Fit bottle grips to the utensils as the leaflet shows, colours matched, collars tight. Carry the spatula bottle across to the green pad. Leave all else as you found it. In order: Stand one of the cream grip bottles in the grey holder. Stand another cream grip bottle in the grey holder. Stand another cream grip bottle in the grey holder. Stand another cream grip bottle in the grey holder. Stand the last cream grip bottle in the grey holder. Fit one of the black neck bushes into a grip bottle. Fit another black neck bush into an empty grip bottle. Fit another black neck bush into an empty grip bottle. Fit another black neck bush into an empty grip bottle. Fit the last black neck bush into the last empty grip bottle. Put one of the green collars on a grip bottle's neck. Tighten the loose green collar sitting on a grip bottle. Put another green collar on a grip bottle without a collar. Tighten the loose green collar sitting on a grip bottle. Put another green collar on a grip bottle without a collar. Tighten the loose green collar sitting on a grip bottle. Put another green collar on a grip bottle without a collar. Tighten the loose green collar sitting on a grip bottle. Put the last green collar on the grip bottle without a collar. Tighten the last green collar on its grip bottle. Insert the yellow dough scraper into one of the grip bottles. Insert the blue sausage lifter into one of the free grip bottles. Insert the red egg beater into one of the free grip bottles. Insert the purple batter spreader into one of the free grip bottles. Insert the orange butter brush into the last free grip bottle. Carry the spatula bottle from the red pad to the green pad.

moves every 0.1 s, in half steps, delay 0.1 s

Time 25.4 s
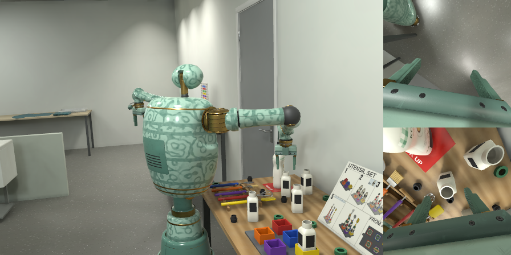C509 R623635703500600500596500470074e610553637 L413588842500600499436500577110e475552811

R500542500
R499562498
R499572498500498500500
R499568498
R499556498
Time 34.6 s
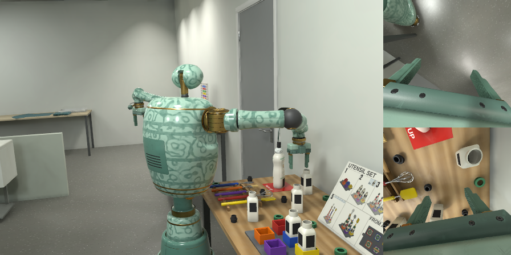C509 R640631694499600500599501515074e610555635 L413588842499600500436500577110e475552811

R560514563
R545518544
R531520526
R517514509
hold
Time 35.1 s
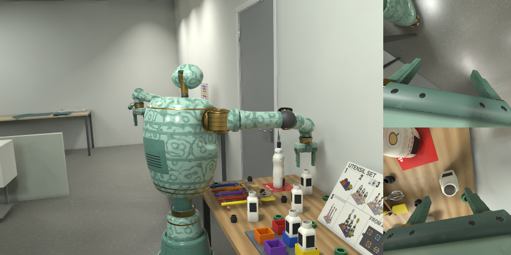C509 R652635708499600500599501514074e609560653 L413588842500600499436500577110e475552811

R503500496
hold
R502504499
R502522499
R499544498500498500500
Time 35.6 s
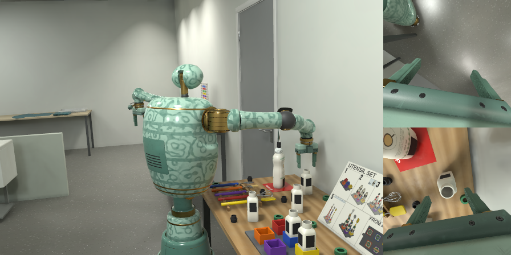C509 R653637708500600500599500514074e609561653 L413588842500600500436500577110e475552811

R501562497
R502572499500498500500
R500568500500498500500
R500556500
R500536500
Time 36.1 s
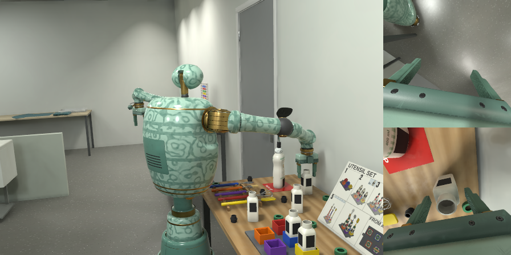C509 R653654708499600500599501516074e607571659 L413588842500600499436500577110e475552811

R500518500500500500460
R501504497500500500460
R499498498499500498460
R499496498499500498490
R500496500500500500490
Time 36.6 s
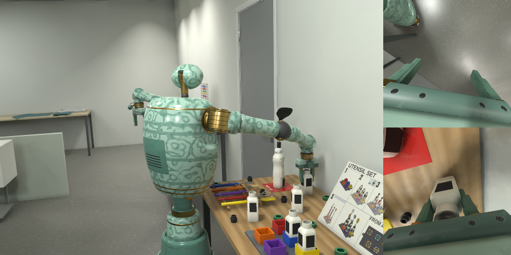C509 R653656708500600500599500516050e606573660 L413588842500600500436500577110e475552811

R500498500500500500490
hold
hold
hold
hold
R499474498
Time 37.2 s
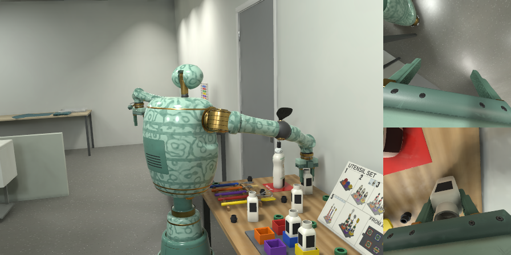C509 R653656708500600499599500516049e606573660 L413588842500600499436500577110e475552811

R499448494
R499424482
R495414466
R491414443501500502500
R488424422
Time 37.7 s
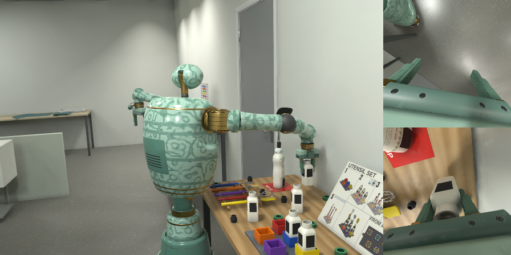C509 R652635699501600500599499516049e610560646 L413589842500600499436500577110e475552811

R485436408
R481446401
R476456396
R473464394
R467470392
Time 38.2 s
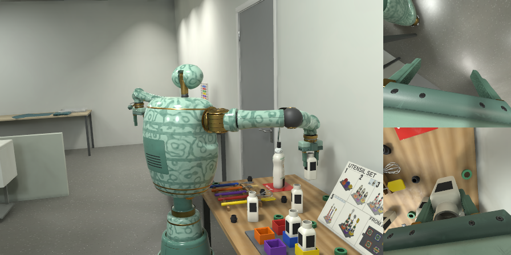C509 R647623673501600501599499516049e606552618 L413588842500600499436500577110e475552811

R465474392
R458478393
R455482395
R450486398
R446488400
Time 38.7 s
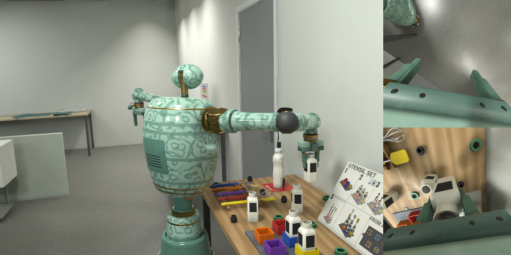C509 R637618648501600501599499516049e592554592 L413588842500600499436500577110e475552811

R443490401
R438492402
R434496406e408534437
R430500408e402534443
R428504412499498503500e400526453
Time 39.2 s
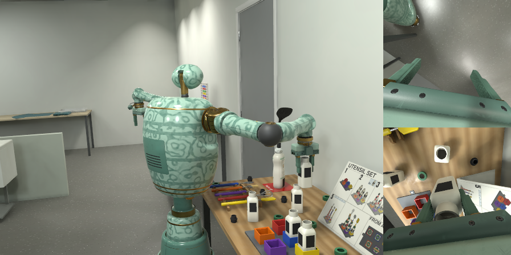C509 R619617622501600501599499516049e568562573 L413588842500600500436500577110e475552811

R423510412e391518458
R419516417e386514465
R419522421e387504474
R421534428e388506485
R424548435e393508493
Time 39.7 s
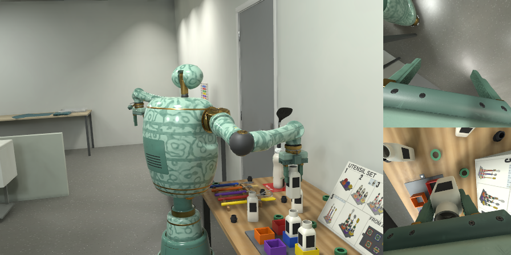C509 R601621603500600501599500517049e539566565 L413588842500600500436500577110e475552811

R435562449e414500498
R452570463e447486500
R472564479e478480498
R487550489e499484498
R495526496
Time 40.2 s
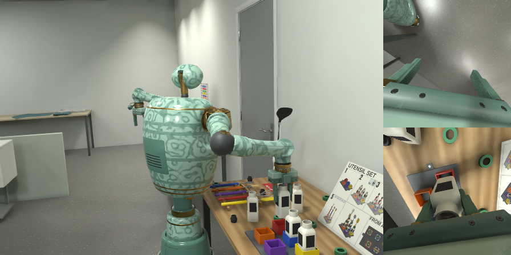C509 R590638595499600500599500517049e527564565 L413588842500600500436500577110e475552811

R497508499
hold
hold
hold
hold
R499514503e509496500
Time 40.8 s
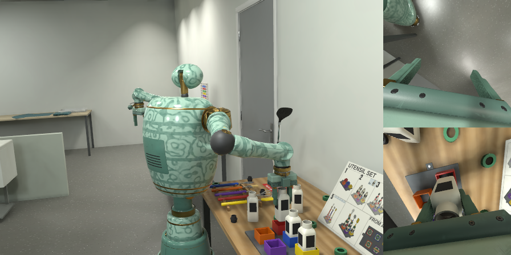C509 R589639595500600500599500517049e527563565 L413588842500600500436500577110e475552811

R499528507e520490498
R501530506e520492498
R501526502e515492498
R499528498e518490499
R499532498499498498500e521492500
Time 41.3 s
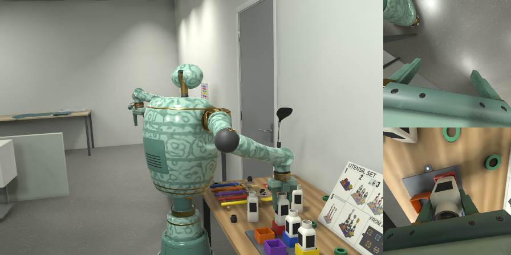C509 R589646596499600500599500517049e532561564 L413588842500600499436500577110e475552811

R500536500e525490500
R500534500500500500500e521498500
R500520500
hold
hold
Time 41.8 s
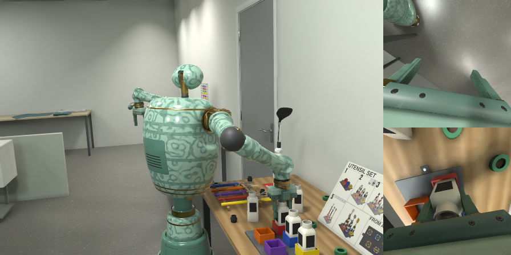C509 R589653596500600500598500517049e536561564 L413588842500600500436500577110e475552811

R498500501500500500525
hold
hold
hold
R500494500
R500474500
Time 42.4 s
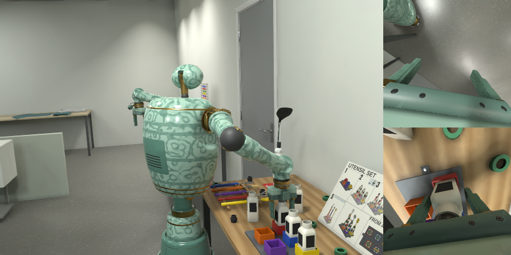C509 R589652596500600500598500518074e536561564 L413588842500600500436500577110e475552811

R499448498
R499420498e471466498
R499402498e468464500
R500394500e470456500
R500400500500500500500e476456502
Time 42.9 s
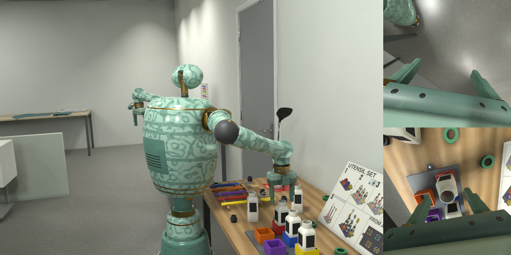C509 R589629596500600500598500518074e529552564 L413588842500600500436500577110e475552811

R500420500e481466504
R500444500e488478502
R500470500
hold
hold
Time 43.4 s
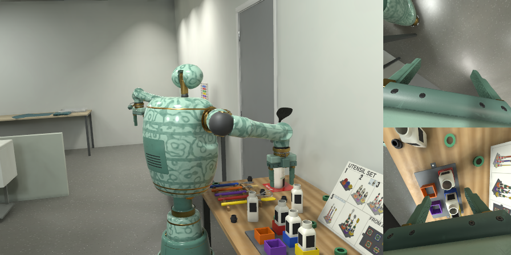C509 R589619596500600500598500517074e527546565 L413588842500600500436500577110e475552811

hold
hold
B499504500
B497511500
B494519500
B491526500
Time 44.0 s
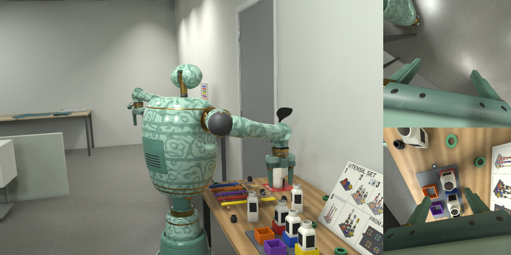C509 R586619598500600500598500517074e523546567 L410588844499600500436500577110e471552813

B489532500
B488536499
B488539499
B487542500
B486543500
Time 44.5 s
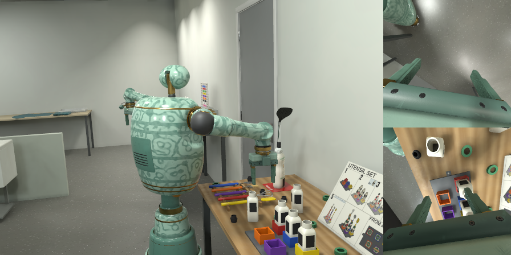C509 R569619609500600500598500517074e506546578 L393588855499600500436500577110e454552824

B486541499
B488538499
B489533500
B491528500
B493522500
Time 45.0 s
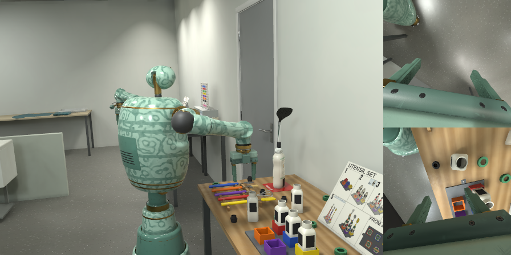C509 R552619619500600500599500517074e489546588 L376589866500600499437500577110e438552834

B496514500
B498506500
hold
hold
hold
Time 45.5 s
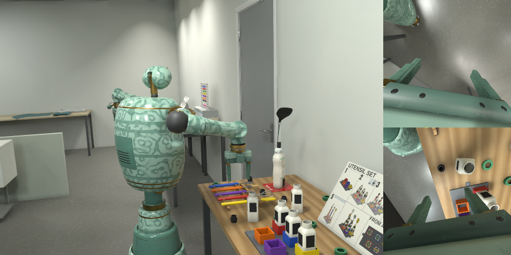C509 R549619621500600500599500517074e486546590 L373588868500600500437500577110e435552836

hold
hold
hold
Re503492501
R500510500e518446511 L500510500e503508501
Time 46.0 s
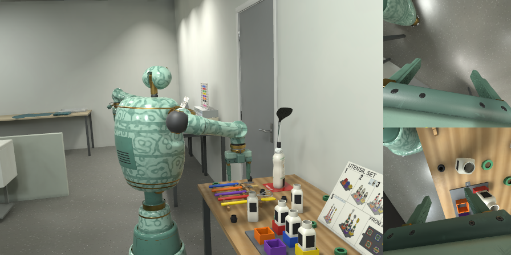C509 R549619621500600500599500517074e486546590 L373588868500600500437500577110e435552836

R500526500e538412527 L501528502e505524504
R501542502e551412542 L501544502e506538506
R501546502500500500500e554434548 L501548502e507542508
R500544500e552452551 L500544500e507540508
R499534498e541466553 L499532498e505530509
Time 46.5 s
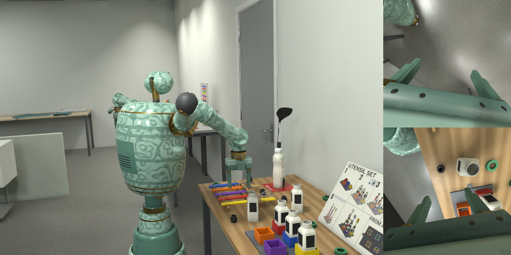C509 R549630621499600499599501517074e498527600 L373600868500600499437500577110e436561838

R499518498e533466546 L498518497e503514505
Re520474528
L497498499
hold
hold
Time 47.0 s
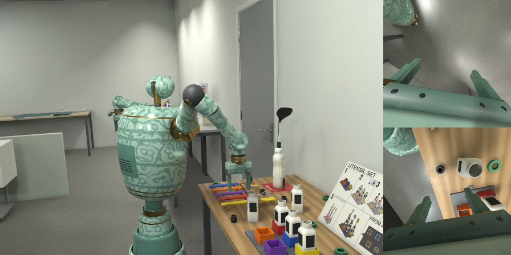C509 R548632621500600500599500517074e503522607 L373601868500600500437500577110e436563838

R516504512500502500500
R534506524500508500500
R548510533502518499500
R554512534502526499500
R551510533500528500500
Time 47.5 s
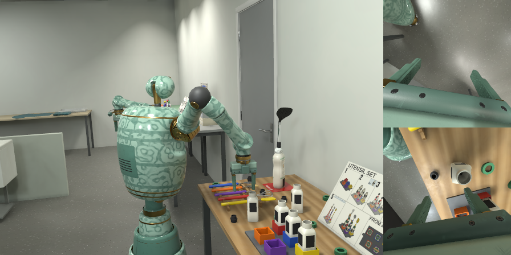C509 R557634627500600500600500505074e512526606 L373601868500600500437500577110e436563838

R543508531499526498500
R532506524501522497500
R521504513502516499500
R510500506
hold
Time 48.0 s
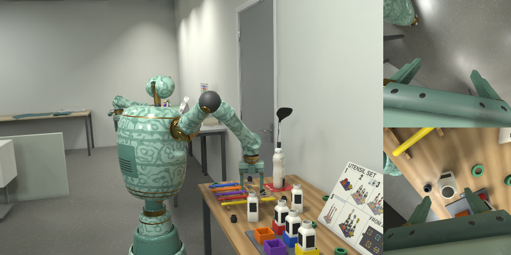C509 R565635632500600500599500488074e520530606 L373601868500600500437500577110e436563838

R500500500
hold
R500504500
R499520498
R499542498
R499562498500498500500
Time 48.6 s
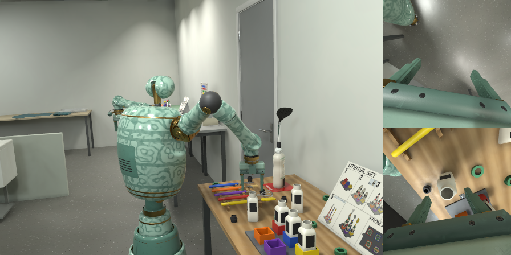C509 R565638632500600500599500489074e522532606 L373601868500600500437500577110e436563838

R502572499
R500566500499498498500
R499554498
R500534500
R500518500500500500460
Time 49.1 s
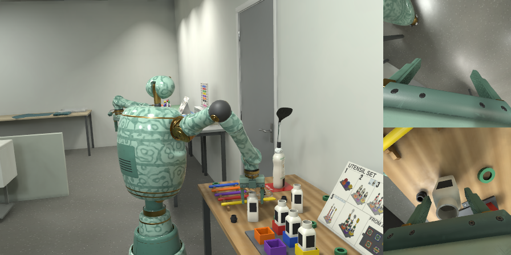C509 R565655632500600500599500490074e531541606 L373601868500600500437500577110e436563838

R500504500500500500460
R499498498500500500460
R500496500500500500490
R498498501500500500490
R500498500500500500490
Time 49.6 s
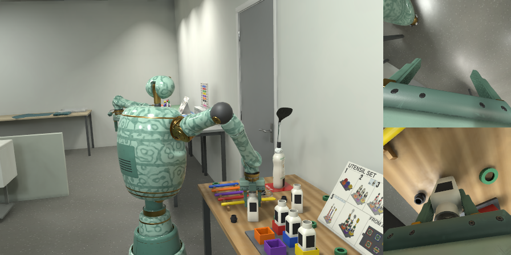C509 R565655632500600500599500490050e531542606 L373601868500600500437500577110e436563838

hold
hold
hold
R499478498e486492496
R500458491500502500500
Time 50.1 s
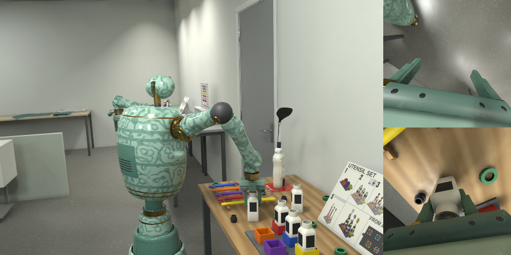C509 R565652632500600500599500490050e530541606 L373601868500600500437500577110e436563838

R500450470500508500500
R500454447500516500500
R505462431500526500500
R505472424500534500500
R506478421500536500500
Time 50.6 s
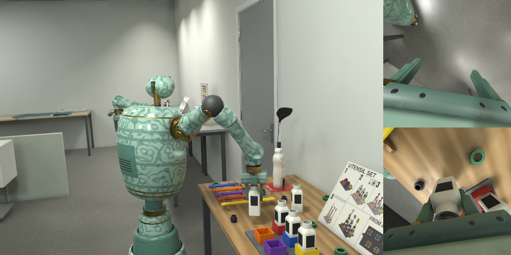C509 R566643618500600500596500472050e520533605 L373601868500600500437500577110e436563838

R503480420500538500500
R503482420500538500500
R504484422498536501500
R504486422498536501500
R504486422500538500500e487514489
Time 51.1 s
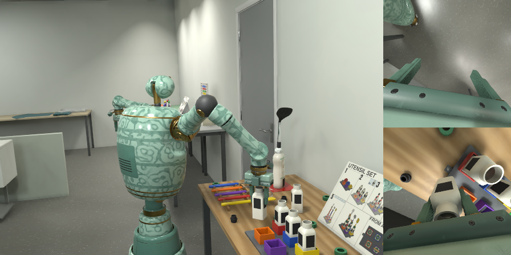C509 R567638598500600500581500442050e515533603 L373601868500600500437500577110e436563838

R503488420500538500500
R503488420500538500500
R503490420497538499500
R506490421497536499500
R505492419500536500500
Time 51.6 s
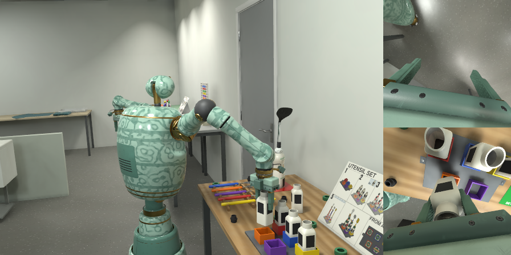C509 R569636577500600500556500417050e515538600 L373601868500600499437500577110e436563838

R505494419500536500500
R504498422497536499500
R505502426497536499500
R504506438500530500500
R503510452500522500500
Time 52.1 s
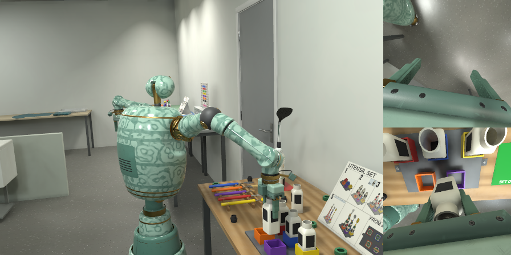C509 R570636557500600501528501404050e521548599 L373601868500600499437500577110e436563838

R500516468498518501500
R500520479498516501500
R501512490
R501504497
hold
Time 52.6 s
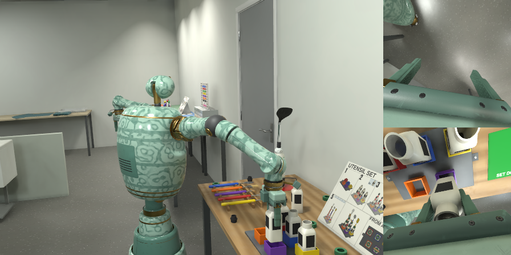C509 R570639553500600500517500402050e524554599 L373601868500600500437500577110e436563838

hold
hold
R504514500
R508526502499500498500
R506530503
R501526502
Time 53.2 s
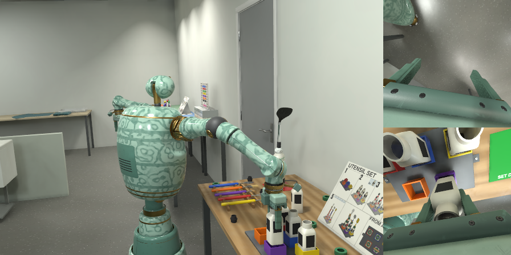C509 R571644553500600500517500402050e526556599 L373601868500600500437500577110e436563838

R499528498
R500532500
R502534499
R500532500
R500520500
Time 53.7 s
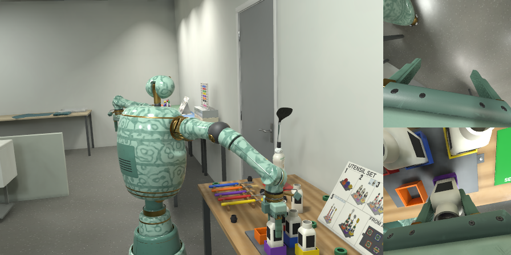C509 R571652553500600500517500401050e528562600 L373601868500600500437500577110e436563838

R500508500
hold
hold
R500498500500500500524
hold
hold
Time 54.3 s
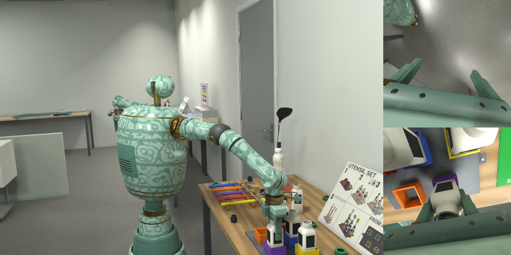C509 R571653553500600500517500402064e529563600 L373601868500600500437500577110e436563838

hold
R499496498
R499474498
R498446501
R497416502500502500500
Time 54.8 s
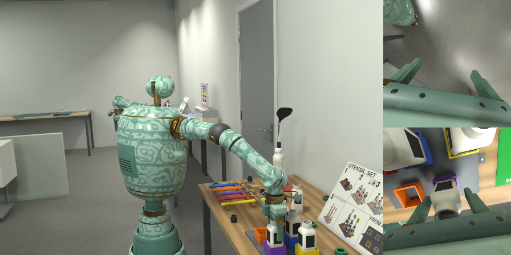C509 R571647553500600499517499402074e527559599 L373601868500600500437500577110e436563838

R496398505e469436497
R495390512502504499500
R491390521502506499500
R486394536503506501500
R482400549503506501500
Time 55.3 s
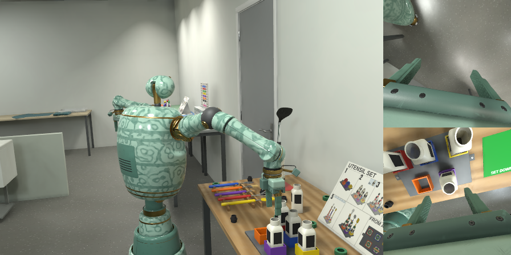C509 R570620557501600499514499401074e518539601 L373601868499600500437500577110e436563838

R477412566503506501500
R475424578503508501500
R475442590503508501500
R476456600503506501500
R481474609503506501500e452454529
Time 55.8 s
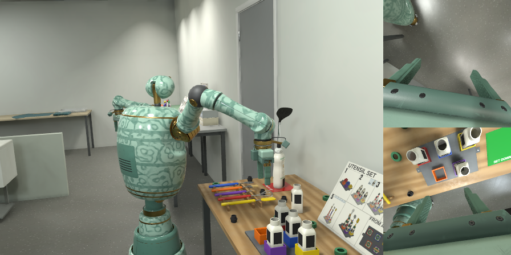C509 R564603575500600499509499400074e505518610 L373601868500600500437500577110e436563838

R487488613503508501500e437502489
R498502611503508501500e446526473
R509512607502508499500e482518485
R521524607503506501500
R532530606503506501500
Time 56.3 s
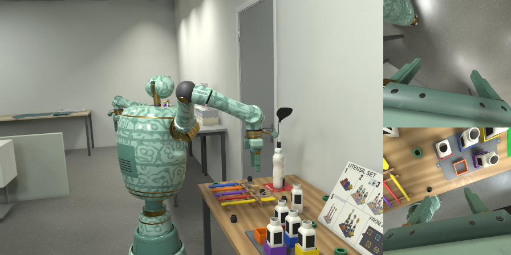C509 R564602604500600499503499400074e498518609 L373601868500600500437500577110e436563838

R541536598503508501500
R551540591
R563542584502506499500
R572544579502508499500
R578542571503508498500
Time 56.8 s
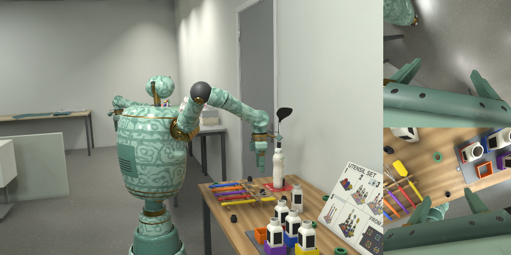C509 R579613630500600499496499400074e519522611 L373601868500600500437500577110e436563838

R584540561502506499500
R589540553502506499500e591566511
R594542549502506499500
R598542544501506497500
R597542538501506497500
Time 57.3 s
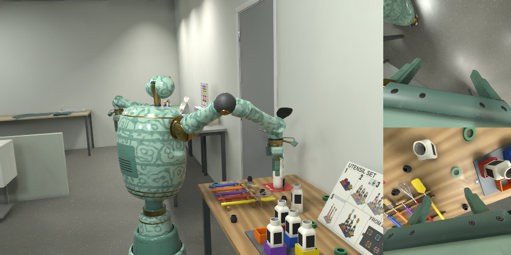C509 R602623644499600499491499400074e543539615 L373601868500600499437500577110e436563838

R584538527501508497500
R568534515
R558530509501506497500e545524544
R548532508
R537530509
